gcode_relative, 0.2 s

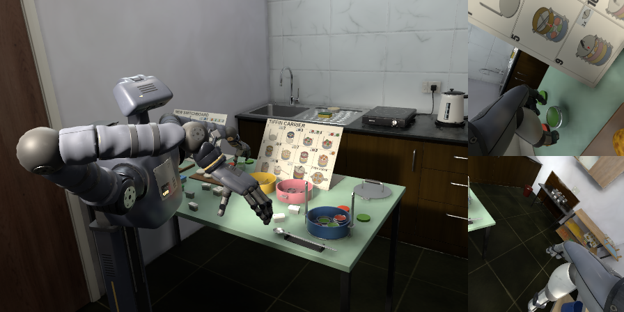R 462 -270 324, 0 0 -100, 100 0 0, 96, tips 15 -12 123, 21 106 124, 4 106 125, -13 107 122, -28 104 102. L 148 801 48, -28 19 -94, -57 -82 0, 40, tips 15 -9 124, 15 -84 125, 6 -43 74, -10 -40 66, -22 -39 59. Base. Camera 696 -1060 764, -28 90 -33, 96 28 -7

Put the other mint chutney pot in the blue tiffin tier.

T2 G91 G1 X0.2 Y0.2 Z-15.5 A0.0 B0.0 C0.0 S32.7
T2 M100 (thumb) 0.0 -1.0 0.0
T2 M100 (index) 0.0 1.9 0.0
